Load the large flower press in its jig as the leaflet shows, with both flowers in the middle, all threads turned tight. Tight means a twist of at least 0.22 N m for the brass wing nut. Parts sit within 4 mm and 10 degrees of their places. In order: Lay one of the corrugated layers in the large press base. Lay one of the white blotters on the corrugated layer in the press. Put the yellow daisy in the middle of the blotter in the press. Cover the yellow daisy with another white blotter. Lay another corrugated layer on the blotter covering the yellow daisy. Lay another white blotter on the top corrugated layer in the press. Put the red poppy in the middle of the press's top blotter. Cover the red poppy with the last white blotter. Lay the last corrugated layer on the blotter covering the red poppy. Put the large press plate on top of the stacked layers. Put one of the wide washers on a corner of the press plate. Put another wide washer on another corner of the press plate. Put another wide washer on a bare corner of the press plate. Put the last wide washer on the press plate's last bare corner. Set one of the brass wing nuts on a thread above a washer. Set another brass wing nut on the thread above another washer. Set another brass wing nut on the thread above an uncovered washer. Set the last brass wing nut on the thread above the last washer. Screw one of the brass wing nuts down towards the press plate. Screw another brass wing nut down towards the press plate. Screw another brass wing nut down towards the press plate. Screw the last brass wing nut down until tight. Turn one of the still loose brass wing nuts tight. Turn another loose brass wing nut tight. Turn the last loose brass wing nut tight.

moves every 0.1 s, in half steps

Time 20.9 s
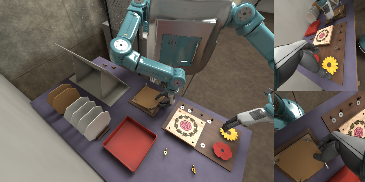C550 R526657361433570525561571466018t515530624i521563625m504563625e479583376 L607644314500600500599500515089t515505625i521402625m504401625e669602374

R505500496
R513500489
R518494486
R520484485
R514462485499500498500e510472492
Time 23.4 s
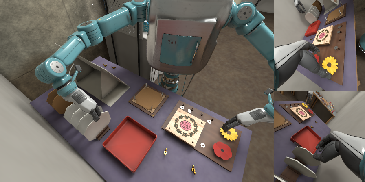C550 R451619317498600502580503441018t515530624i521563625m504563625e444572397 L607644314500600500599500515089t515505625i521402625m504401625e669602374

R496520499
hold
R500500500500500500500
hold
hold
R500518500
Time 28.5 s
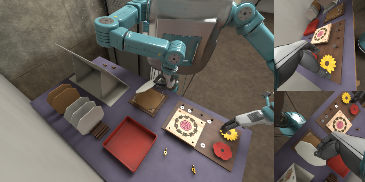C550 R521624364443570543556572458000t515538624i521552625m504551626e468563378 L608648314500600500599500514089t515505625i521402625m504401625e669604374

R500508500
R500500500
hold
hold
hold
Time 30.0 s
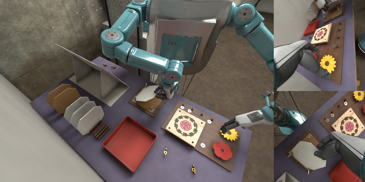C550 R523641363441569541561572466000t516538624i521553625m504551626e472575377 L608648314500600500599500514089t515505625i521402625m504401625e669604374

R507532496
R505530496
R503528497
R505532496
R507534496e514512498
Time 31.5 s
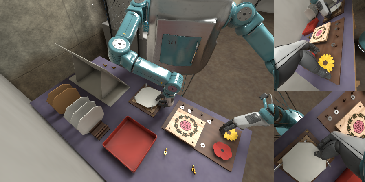C550 R526656361441570541561572466001t515538624i522556626m504553627e477582376 L608653314500600500599500514089t515505625i521402625m504401625e668605375

R501500497 L500544500
R508500493t500498500i500501499m500502499 L500526500
R517498488t500497500i500502500
R520486485t500494500i500507500m500507500
R517468486t500492500i500507500m500509500
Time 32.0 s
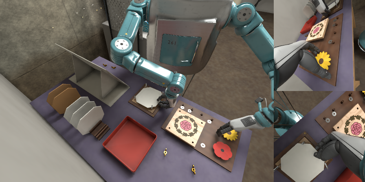C550 R529655358441570541561571466009t515534624i522559626m504557626e480582375 L608659314500600500599500514089t515505625i521402625m504401625e667607376

R499440484497500497500t500495500i499505499m500507499
R475422481496502493500t500499500 L500500500
R439432476492502488500i499500500
R412450470488502483500e407464537
R400460465486502482500
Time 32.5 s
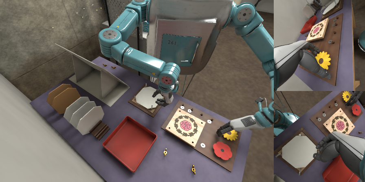C550 R518639352448577537566563461019t515530624i521564626m504564625e467573379 L608659314500600500599500514089t515505625i521402625m504401625e667607376

R398462466486504482500
R399462468486504482500
R398462466486502482500
R398464466486502482500
R398464466486504482500
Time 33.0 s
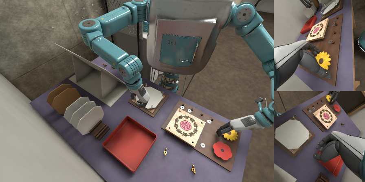C550 R492630342464590527575544451018t515530624i521563626m504564625e445570395 L608659314500600500599500514089t515505625i521402625m504401625e667607376

R398464466486504482500e458490552
R398464466486502482500
R398464466484502482500
R398464466486504482500
R398464466486504482500
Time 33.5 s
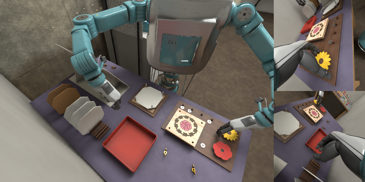C550 R468621334480597515579525444018t515530624i521563626m504564625e437569406 L608659314500600500599500514089t515505625i521402625m504401625e667607376

R399466468486502482500
R400476470484502484500
R408488469487502485500
R439516480491502490500
R472538490
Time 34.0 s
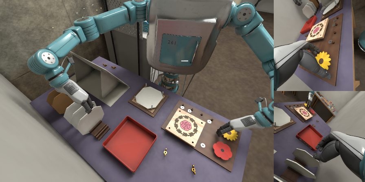C550 R442616325497600503580504440018t515530624i521563626m504564625e439571403 L608659314500600500599500514089t515505625i521402625m504401625e667607376

R491530497498500501500
hold
hold
hold
hold
Lt500496500i500505500m500506500
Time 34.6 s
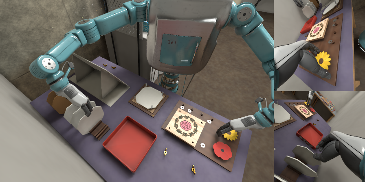C550 R441620324497600502580503440018t515530624i521563626m504564625e439573403 L608659314500600500599500514088t515505625i521402625m504402625e667607376

Lt500491500i500511500m500511500
Lt500490499i500511500m500512500
Lt500491499i500504500m500505500
Lt500501500m499500500
Lt500498501i500502500m500501500
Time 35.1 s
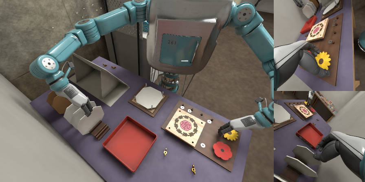C550 R441620324497600502580503440018t515530624i521563626m504564625e439573403 L608659314500600500599500514074t516499624i521410625m504410625e667607376

hold
Lt500495500i500503500m500503500
hold
Lm500502500
hold
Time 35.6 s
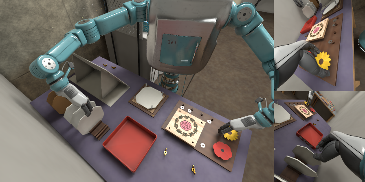C550 R441620324497600502580503440018t515530624i521563626m504564625e439573403 L608659314500600500599500514072t516499624i521411625m504411625e667607376

L500488500
L500468500
L498442501
L496418501
L479418513
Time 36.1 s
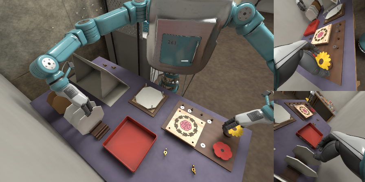C550 R441620324497600502580503440018t515530624i521563626m504564625e439573403 L607645314500600500599500514072t516499624i521411625m504411625e669603375

L449440531
L425466546
L414486551
L410496553
L410498553
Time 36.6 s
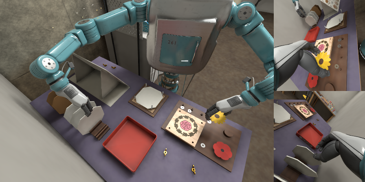C550 R441620324497600502580503440018t515530624i521563626m504564625e439573403 L586638327500600500599500514072t516499624i521411625m504411625e665605372

L409498555
L409498555
L411498555
L411498555
L410498553
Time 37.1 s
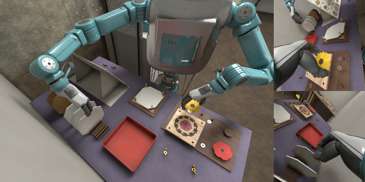C550 R441620324497600502580503440018t515530624i521563626m504564625e439572403 L564638340500600500599500514072t516499624i521411625m504411625e650613367

L410498553
L411496555
L411498555
L411498555
L410498553
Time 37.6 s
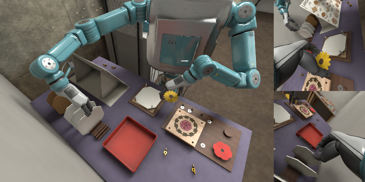C550 R441620324497600502580503440018t515530624i521563626m504564625e439572403 L537637356500600500599500514072t516499624i521411625m504411625e628619363

L410498553
L411498555
L416508551
L426528545
L447544532
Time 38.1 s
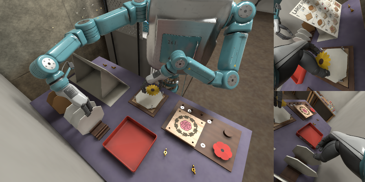C550 R441620324497600502580503440018t515530624i521563626m504564625e439572403 L515641370500600500599500514072t516499624i521411625m504411625e606621366

R500500500 L474550517
L493540504
hold
hold
L500500500
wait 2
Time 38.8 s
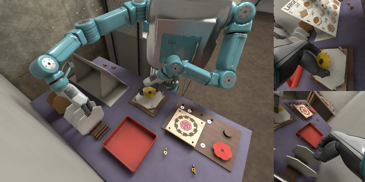C550 R441620324497600502580503440018t515530624i521563626m504564625e439573403 L513647371500600500599500514072t516499624i521411625m504411625e605624369

L511516488
L520532479500498500500
L517538482
L506536494
L495528504
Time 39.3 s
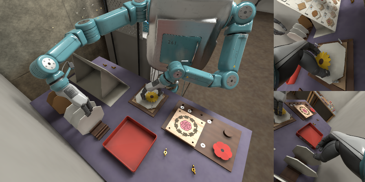C550 R441620324497600502580503440018t515530624i521563626m504564625e439573403 L516655367500600500599500515072t516499624i521411625m504411625e610626371

L487520511
L479512513
L478504516
L487502511
hold
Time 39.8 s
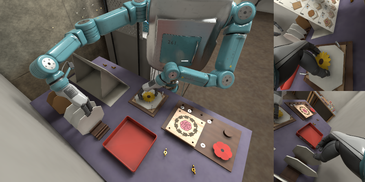C550 R440620324497600502580503440018t515530624i521563626m504564625e439573403 L512658371500600500599500515072t515499624i521411625m504411625e606627373

L500500500
hold
hold
R500518500 Lt500498500i500501500m500501500
R500536500e501508496 Lt499500500i500501500m500501500
R499544498 Lt500501500i500499500m500499500
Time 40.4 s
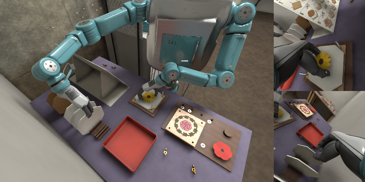C550 R441624324497600502580503440018t515530624i521563626m504564625e439574403 L512658371500600500599500515073t515499624i521411625m504411625e606627373

R497538499 L500496500t500502500i500498500m500498500
R500522500 L500478500t500502500i500497500m500497500
R500506500 L500456500t500503500i500497500m500496500
L504430494t500506500i500492500m500492500
L513416487t500504500m500493500
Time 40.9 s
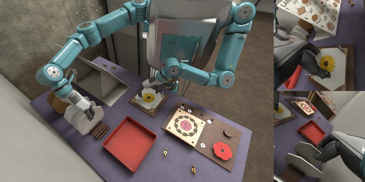C550 R440629324497600502580503440018t515530624i521563626m504564625e440576402 L512649370500600500599500515083t515504624i521406626m504406626e604624370

L538438462t500501500i500495500
L565470436
L582492423
L583498420
L581500421
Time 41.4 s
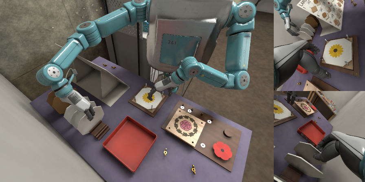C550 R440629324497600502580503440018t515530624i521563626m504564625e440576402 L527640356500600500599500515089t515505624i521401625m504401626e619620363

L579500421
L581502421
L581502421
L581500421
L581500421
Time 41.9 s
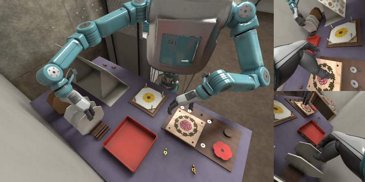C550 R440629324497600502580503440018t515530624i521563626m504564625e440576402 L551640333500600500599500515089t515505624i521401625m504401625e637614361

L581500421
L579500421
L580500423
L582500423
L581500421
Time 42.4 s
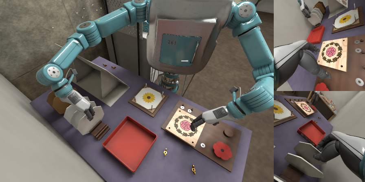C550 R440629324497600502580503440018t515530624i521563626m504564625e440576402 L570640314500600500599500515089t515505624i521401625m504401625e647608360

L579502421
L576508424
L571518433
L547536457
L519546481
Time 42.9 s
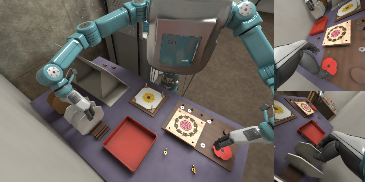C550 R440629324497600502580503440018t515530624i521563626m504564625e440576402 L591644294499600500599500515089t515505624i521401625m504401625e647603357

L504532494
L502512499
hold
hold
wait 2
Rt500502500i500496499m500498500
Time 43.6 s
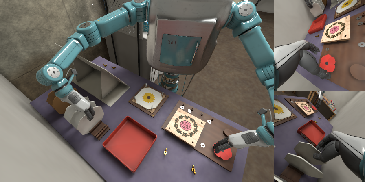C550 R440629324497600502580503440018t515530624i521563626m504564625e440576402 L592648293500600500599500515089t515505624i521401625m504401625e646604358

Rt500504500i500494499m500495500
Ri500495500
Rt500503500i500496500m500495500
Rt500503500i500496500m500495500
Rt500503500i500495500m500495500
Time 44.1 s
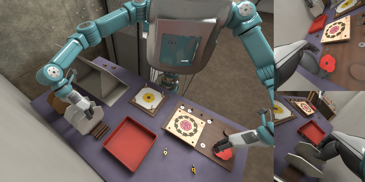C550 R440629324497600502580503440008t515534624i521557625m504558625e440576402 L592648293500600500599500515089t515505624i521401625m504401625e646604358

Rt500503500i500496500m500495500
Rt500504500i500495500m500495500
Rt500504500
Rt500502499i500498499m501500499
Rt501506498i500497498m501499499
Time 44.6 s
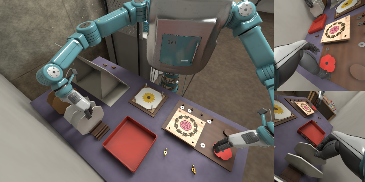C550 R440629324497600502580503440000t515537625i521552626m504552626e440576402 L592648293500600500599500515089t515505624i521401625m504401625e646604358

Rt501508497i500496498m501499498
Ri500495498m500497499
hold
hold
R505474503503498501500
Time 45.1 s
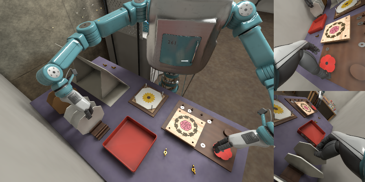C550 R440629324497600502580503440000t516538624i521552625m504552625e440576402 L592648293500600500599500515089t515505624i521401625m504401625e646604358

R514446504503494503500
R536434513507484508500
R560436522513474513500
R576436528515468514500
R584440531516468516500
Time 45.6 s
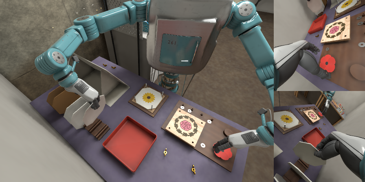C550 R450615328489599507587513453000t516538624i521552625m504552625e440568402 L592648293500600500599500515089t515505624i521401625m504401625e646604358

R590452538517476520500e506464494
R598468542516486522500e508466491
R602488547514496523500e508476491
R602506549512506523500
R603518550512512523500
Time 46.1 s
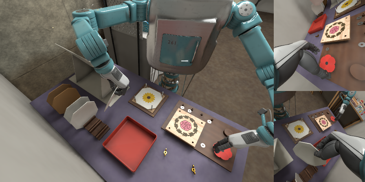C550 R477606341466592519587538468000t516538624i521552625m504552625e442561400 L592649293500600500599500515089t515505624i521401625m504401625e646604358

R603520550510516524500
R601522551510518524500
R600522549510518524500e548486453
R600524549510516524500e560482447
R600526549510516524500
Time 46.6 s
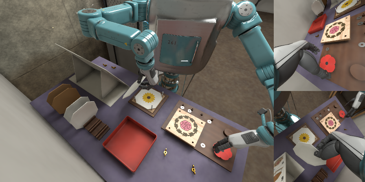C550 R501611353451581532572558462000t516538624i521552625m504552625e453557388 L592648293500600500599500515089t515505624i521401625m504401625e646604358

R595532547509516522500
R583542540506514519500
R553550527504510511500
R523552513
R506532504503502501500
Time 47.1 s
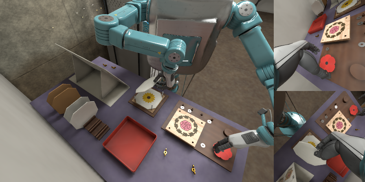C550 R521621364442570542556572459000t516538624i521552625m504552625e468561378 L592648293500600500599500515089t515505624i521401625m504401625e646604358

R500512500
L500500500
hold
hold
R500514500497498499500
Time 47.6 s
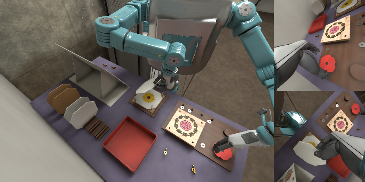C550 R521624364442569543556572459000t516538624i521552625m504552625e469562378 L592648293500600500599500515089t515505624i521401625m504401625e646604358

R500532500
R500546500500496500500
R500552500501496502500
R502546499
R501538497498498501500e506514498
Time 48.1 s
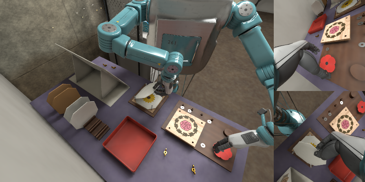C550 R521634364441569541556572460000t516538624i521552625m504552625e470568377 L592648293500600500599500515089t515505624i521401625m504401625e646604358

R507530496e508510498
R510524492e516512492
R512522492e515512493
R510522492
R506526494
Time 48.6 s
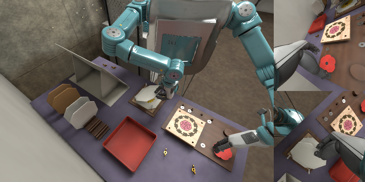C550 R523642362440569541557572460000t516538624i521552625m504552625e473571376 L592649293500600500599500515089t515505624i521401625m504401625e646604357

R505532496
R505532496
R503530497t501506498m500496498
R503530497
R504532499
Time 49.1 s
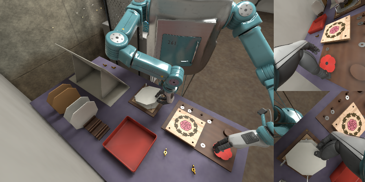C550 R525650361441569541556572460000t516538624i522553625m504553626e476576375 L592648293500600500599500515089t515505624i521401625m504401625e646604357

R504530499
R503528497
R502518499
hold
hold
hold
